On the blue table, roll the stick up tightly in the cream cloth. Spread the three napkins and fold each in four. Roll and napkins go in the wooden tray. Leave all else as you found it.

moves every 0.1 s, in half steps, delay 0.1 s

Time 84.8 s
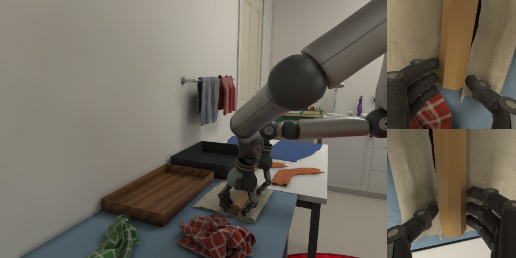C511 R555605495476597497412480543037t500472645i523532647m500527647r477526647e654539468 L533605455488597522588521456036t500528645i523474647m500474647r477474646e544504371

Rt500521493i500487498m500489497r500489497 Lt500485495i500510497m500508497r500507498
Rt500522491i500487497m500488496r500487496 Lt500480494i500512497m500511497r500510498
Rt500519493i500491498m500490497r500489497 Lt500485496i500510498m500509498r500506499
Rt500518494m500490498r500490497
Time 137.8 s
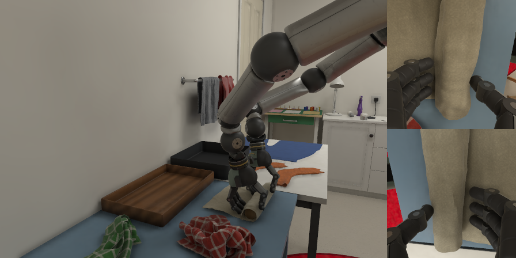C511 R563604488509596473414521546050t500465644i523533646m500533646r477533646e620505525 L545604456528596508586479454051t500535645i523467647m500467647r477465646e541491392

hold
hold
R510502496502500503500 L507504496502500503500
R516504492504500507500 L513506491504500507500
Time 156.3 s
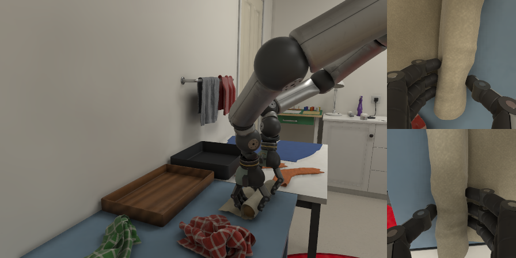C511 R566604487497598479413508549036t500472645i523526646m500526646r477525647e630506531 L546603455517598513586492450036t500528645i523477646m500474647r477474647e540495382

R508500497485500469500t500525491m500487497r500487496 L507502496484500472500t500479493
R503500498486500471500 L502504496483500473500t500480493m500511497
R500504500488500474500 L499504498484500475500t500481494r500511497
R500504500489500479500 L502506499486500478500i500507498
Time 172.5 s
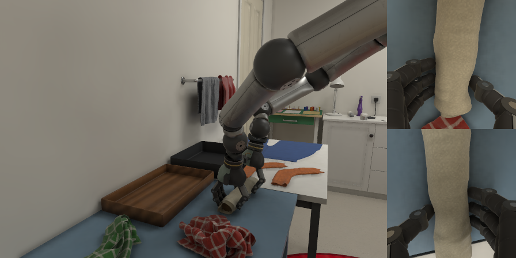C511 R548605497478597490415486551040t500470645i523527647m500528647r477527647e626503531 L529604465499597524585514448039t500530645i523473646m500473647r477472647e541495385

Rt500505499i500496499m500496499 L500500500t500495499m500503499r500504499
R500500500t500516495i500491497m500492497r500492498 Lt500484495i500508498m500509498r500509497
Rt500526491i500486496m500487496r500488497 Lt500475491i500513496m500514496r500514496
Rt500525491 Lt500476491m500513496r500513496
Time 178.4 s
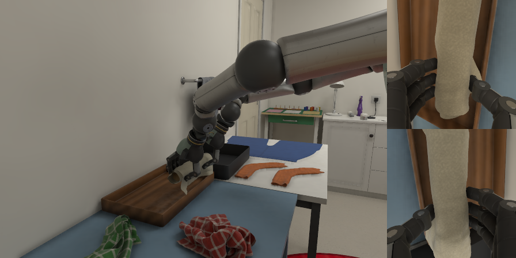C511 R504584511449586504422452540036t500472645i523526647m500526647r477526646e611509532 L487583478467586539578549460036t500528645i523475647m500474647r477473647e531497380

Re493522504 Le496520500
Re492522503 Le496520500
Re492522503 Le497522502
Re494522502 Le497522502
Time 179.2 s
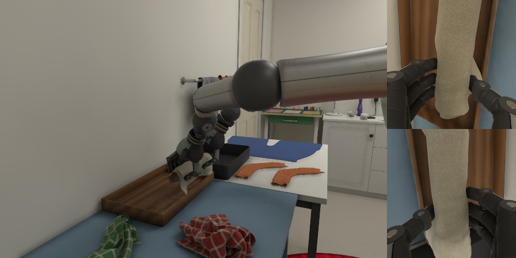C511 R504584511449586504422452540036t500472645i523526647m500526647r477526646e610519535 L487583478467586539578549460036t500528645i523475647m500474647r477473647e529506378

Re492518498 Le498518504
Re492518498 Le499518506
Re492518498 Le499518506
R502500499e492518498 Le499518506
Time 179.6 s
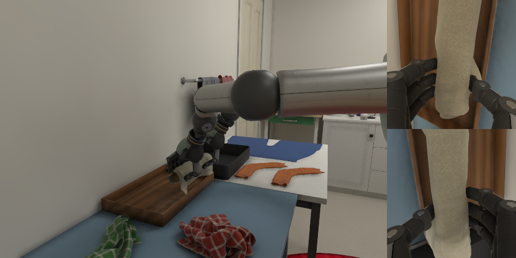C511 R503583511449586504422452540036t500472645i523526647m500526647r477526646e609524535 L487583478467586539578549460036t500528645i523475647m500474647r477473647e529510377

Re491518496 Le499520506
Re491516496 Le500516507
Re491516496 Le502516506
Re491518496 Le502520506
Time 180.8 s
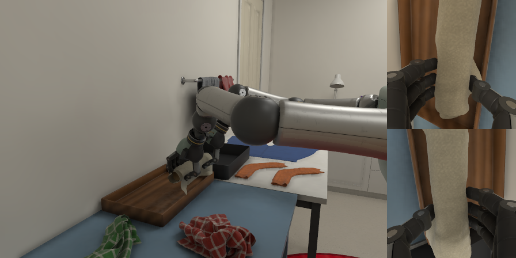C511 R504583511449586503422452540036t500472645i523526647m500526647r477526646e606535535 L487583478467586539577549460036t500528645i523475647m500474647r477473647e529522378

R502502499e494506494 Le503508508
Re495508496
Re494504494 L502502499e502506506
Le502504506
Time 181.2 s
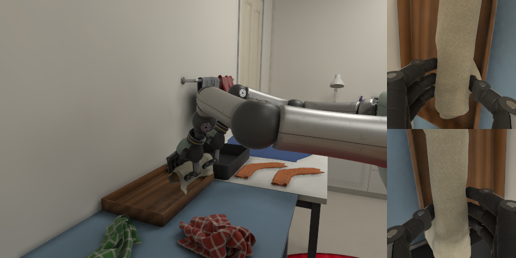C511 R503583511449586503422452540036t500472645i523526647m500526646r477526646e606537535 L487583478467586539577549460036t500528645i523475647m500474647r477473647e529523378

hold
R503502498
hold
hold
hold
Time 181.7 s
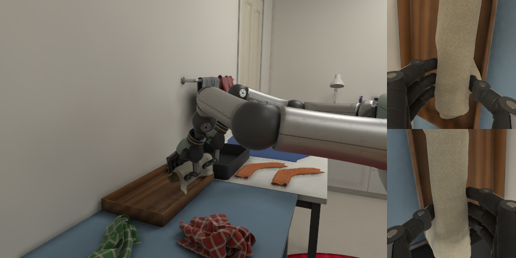C511 R504584511449586503422452540036t500472645i523526647m500526646r477526646e606537535 L487583478467586539577549460036t500528645i523475647m500474647r477473647e529524378

R497500502503498501500 L495500503503498501500
R487500506505498504500e495486496 L485498507502498503500
R473498513505500508500e492482495 L473498513505500508500
R461498520505500511500i500488497e491488494 L459498521508500512500
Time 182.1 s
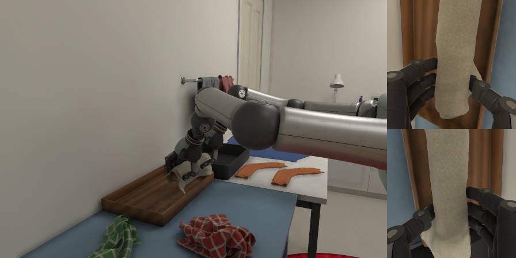C511 R500583512446584505424449539036t500472645i523527647m500526646r477526646e605535534 L483582479464584541576552461036t500528645i523475647m500474647r477473647e530524379

R449500523508498516500 L448498526508500516500
R440500529510498520500t500520494 L440498529510498520500
R437506531511500521500 L437506531510498520500
R434506530511500521500 L435506532511500521500
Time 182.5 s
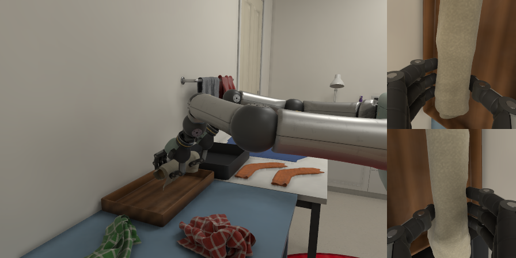C511 R487583519436576510431437535036t500472645i523527647m500526646r477526646e604537532 L470582486454576546569563465036t500528645i523475647m500474647r477473647e530527383

R434508530511500521500 L437508531512500523500
R437508528510498522500 L440508529511498521500
R450510525510498522500t500519494r500490498 L450510525510498520500
R458510520510500520500 L457510522509500518500
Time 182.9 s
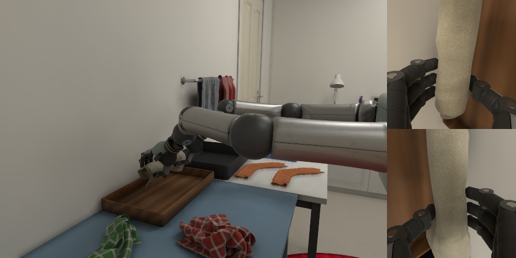C511 R473585526425565515441425530036t500472645i523526647m500526646r477526646e601541529 L456584493443564551558576470036t500528645i523475647m500474647r477473647e530532388

R468510513507500515500i500489497 L469510515509500513500
R478510510505500511500m500490498r500491498 L479510508506500510500
R489508505504500507500t500518494 L489510505504500507500
R495506503503500505500 L495508503503498505500
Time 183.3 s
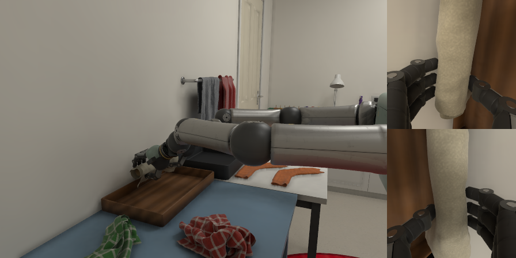C511 R467587529421558518447419527036t500472645i523526647m500526647r477526646e600544527 L450586496439557554552581473036t500528645i523475647m500474647r477473647e531536390

hold
R502502499 L503502501501500502500
hold
L503500498
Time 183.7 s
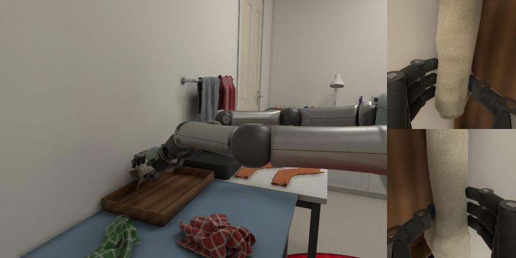C511 R466588529420557519448418526036t500472645i523526647m500526647r477526646e600544527 L450587496437556554551582474036t500528645i523475647m500474647r477473647e531537390

hold
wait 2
E500499
E503485
E509463
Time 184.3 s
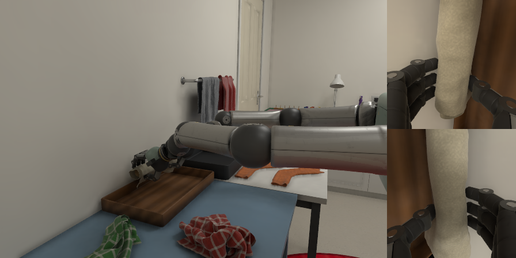C511 R466588529420557519448418526036t500472645i523526647m500526647r477526646e600544527 L450587496437556554551582474036t500528645i523475647m500474647r477473647e531537389

E513444
E513442
E509460
hold
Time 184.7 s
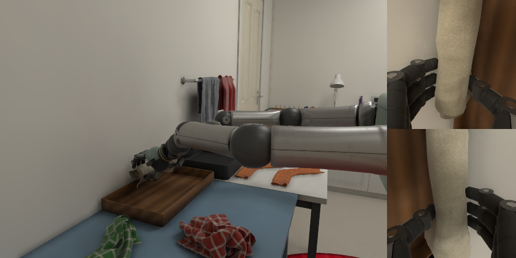C511 R466588529420557519448418526036t500472645i523526647m500526647r477526646e600544527 L450587496437556554551582474036t500528645i523475647m500474647r477473647e531537389

hold
hold
hold
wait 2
R503508498 L502508499
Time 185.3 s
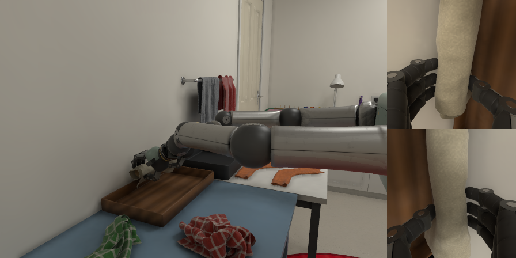C511 R466588529420557519448418526036t500472645i523526647m500526647r477526646e600544527 L450587496437556554551582474036t500528645i523475647m500474647r477473647e531537389

R503514498 L502516499
R505518497 L506518499499500498500e501502511
R507518496498500497500 L509518495498500497500e501496511
R512518493496500493500t500517495e492498490 L513518495496500493500e503500514
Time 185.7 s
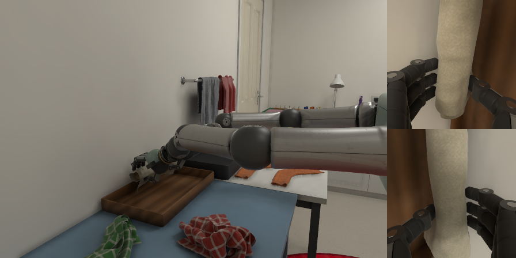C511 R467591529420557519448419526036t500472645i523526647m500526647r477525646e600547527 L450590496438557554552581473036t500528645i523475647m500474647r477473647e531537390

R516516491494500490500 L517518493494500490500
R519518489492500486500 L520520491494500485500
R521524488491500480500 L522524490492500482500
R521522488491498480500 L522522490491500480500
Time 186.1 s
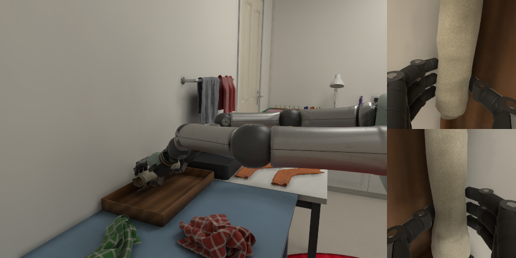C511 R470595527426565516441426530036t500472645i523526647m500526647r477525646e598545525 L453594494444565551559575470036t500528645i523475647m500474647r477473647e532537392

R523522487488500479500 L522522490490500478500
R522522490487500477500 L521520493487500477500
R517518490489500476500 L518518492487500477500
R516516491489500476500 L518516492489500476500
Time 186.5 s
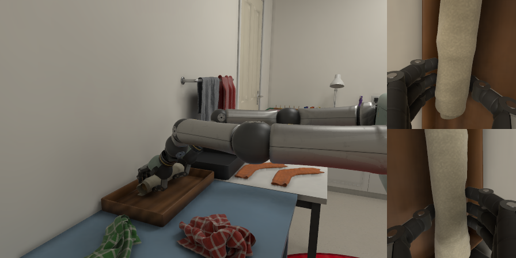C511 R474600525438578509429439536036t500472645i523526647m500526647r477525646e593542518 L457600492456577545570561464036t500528645i523475647m500474647r477473647e535536401

R515516489490500478500i500490498 L517516493490498478500e554494605
R513520486492500486500e456472405 L513512495494498485500e555500595
R512518489495500491500m500491498e473486431 L512506498497500490500i500510497e540506563
R513510495495500491500e479492438 L511502499496500493500t500480494
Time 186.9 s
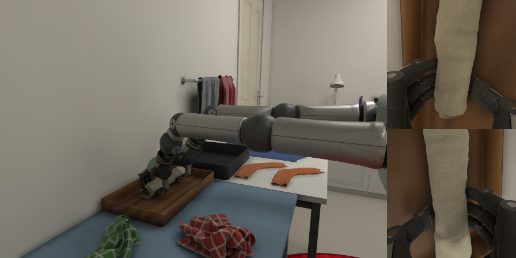C511 R476603524448585504423451540036t500473644i523527647m500527647r477527647e585536502 L459602491466585540578549461036t500528644i523475647m500474647r477473647e544535417

R511502499497500490500m500489497e487496459 L509498500494500494500m500512497
R508500498500498491500e495496487 L508500498497500495500t500479493i500511497m500513497r500513496
R512502498500498491500e499496498
hold
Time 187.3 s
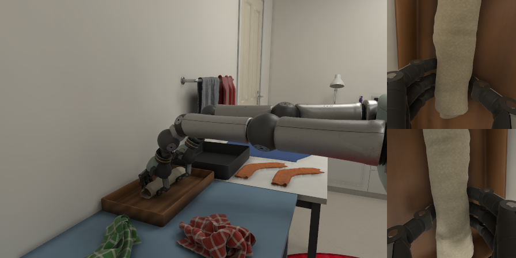C511 R476603524452588502420455540036t500474644i523527647m500527647r477527647e583535497 L460603491471588538580544460036t500528644i523474646m500474647r477473647e546536420

R510504497
L506500494500500500500
Rt500515495
Lr500513497
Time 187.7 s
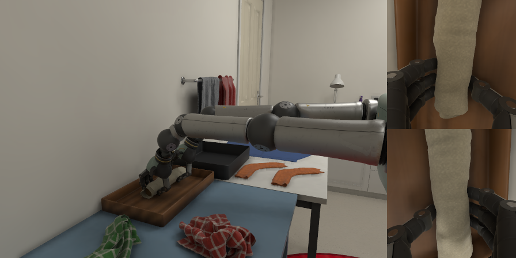C511 R477603524453588502420457541036t500473644i523527647m500527647r477527647e583535496 L460603491471588538580544459036t500528644i523475646m500474647r477473647e546536420

Ri500489497r500490497
R506504499501500502500t500511497i500493498m500493498r500493498e503498510 L505500497t500484495i500507498m500508498r500509498
R506502499502500503500t500500499i500501499m500502499r500502499e506492524 L503498498500500504500t500497499i500498500m500499499r500500499e492490490
R504500500503500505500t500490501i500508500m500509500r500509500e508490527 L503498498t500508500i500490500m500491500r500492500e488486482
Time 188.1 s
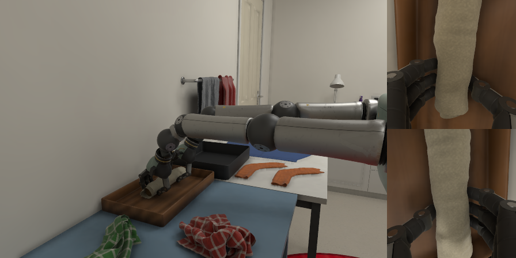C511 R476603524452588502420455541036t500473644i523528647m500527647r477527647e584534499 L460603491470588538579545459037t500528644i523474646m500473647r477473647e545535420

R504498500t500488501i500510500m500510500r500510500e508492523 L503496496502500503500t500511501i500489500m500489500r500490500e491490489
R504498500502500503500t500486501i500509500m500509500r500509500e503496510 L503496496t500512501i500490500m500490500r500490500e498498497
R505500502t500487500i500505500m500504500r500504500e498504497 L504498495503500501500t500507500i500495500m500495500r500495500e502504503
R506502499t500489500e497506490 L506500494t500504500
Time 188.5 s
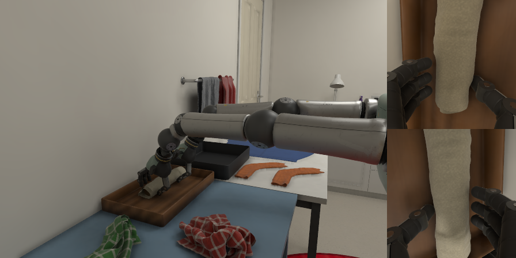C511 R476602524450586504421453540054t500465645i523537647m500537647r477537646e586532503 L459601492468587539579547460056t500537645i523464646m500463647r477463647e544533417

R508502498t500490500 Lt500503500
R511500496t500491500 L510498492t500503500
R516492496501500502500 L513490490502500503500
R516480496503500505500 L515476489503500505500
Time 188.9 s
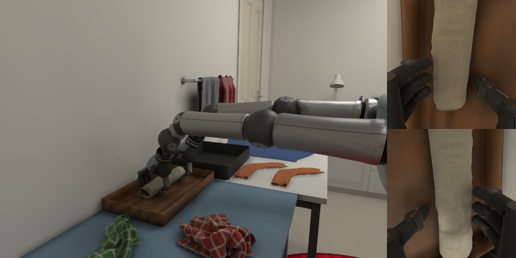C511 R477601524450586504422453540061t500458645i523537647m500537647r477537647e587530507 L460601491468586539578548460058t500539645i523463646m500463647r477463647e541531413

R513470495t500499501 L513466490501500506500t500500501
R511468496500500504500t500504500 L513466495500500504500t500499500
R508470498501498506500t500506500 L510470497502500503500
R505474502503500505500 L503474498502500503500
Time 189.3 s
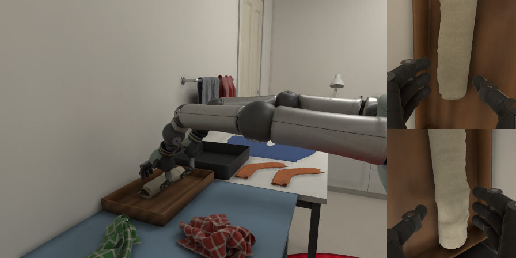C511 R478594523446584505423449539061t500458645i523537647m500537647r477537647e592526516 L461593490464584540576551461058t500539645i523463646m500463647r477463647e537526404

R500476500502500503500 L500476500502500503500
R499484498 L499484498
R502494499
hold
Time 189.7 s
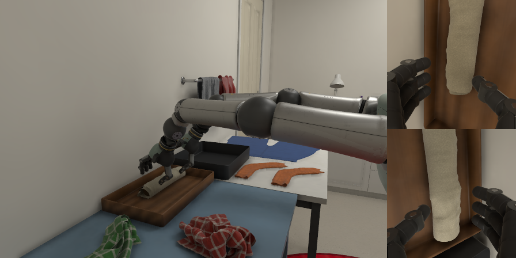C511 R478590523445583505424447539058t500461645i523537647m500537647r477537647e592524516 L461590491463583541576553461058t500538645i523463646m500463647r477463647e537524404

hold
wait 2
R506500499
hold
hold
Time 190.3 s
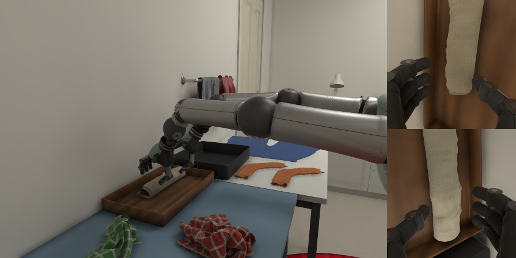C511 R478590523445583505424447539058t500461645i523537647m500537647r477537647e593524516 L461590491463583541576553461058t500538645i523463646m500463647r477463647e537524404

hold
R499498498501500502500t500503500i500497500m500497500r500497500 L502498499502500503500t500497500i500503500m500503500r500503500
R496494500503500505500t500506500i500493500m500494500r500494500 L499494498503500505500t500494500i500506500m500506500r500506500
R494496501504500507500t500509500i500490500m500490500r500491500 L496494500503500505500t500490500i500510500m500510500r500510500
